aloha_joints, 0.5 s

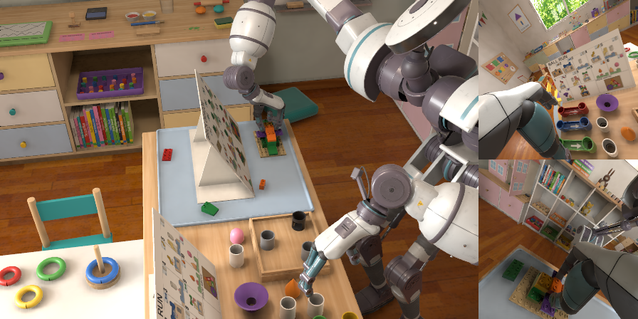R joints 25 119 -28 131 -54 69 38, 313 -461 86, 2 2 -100, -91 41 -1, 18, tips 21 31 153, 23 82 155, 9 55 80. L joints 106 70 -59 126 65 -84 53, 661 299 273, 0 0 -100, -100 0 0, 119, tips 22 14 152, 30 -130 154, 6 -130 154. Torso joints 365. Camera 1243 889 1255, -40 -67 -63, -85 52 -2
[1.842, 1.219, -1.025, 2.206, 1.130, -1.461, 0.924, 1.00, 0.022, 0.014, 0.152, 0.030, -0.130, 0.154, 0.006, -0.130, 0.154, 0.436, 2.085, -0.492, 2.280, -0.939, 1.201, 0.669, 0.15, 0.021, 0.031, 0.153, 0.023, 0.082, 0.155, 0.009, 0.055, 0.080, 0.365]

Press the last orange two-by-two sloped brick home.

[1.843, 1.218, -1.025, 2.206, 1.129, -1.462, 0.924, 1.00, 0.022, 0.014, 0.152, 0.030, -0.130, 0.154, 0.006, -0.130, 0.154, 0.488, 2.123, -0.506, 2.291, -0.896, 1.226, 0.649, 0.19, 0.021, 0.028, 0.153, 0.022, 0.088, 0.155, 0.009, 0.055, 0.088, 0.365]
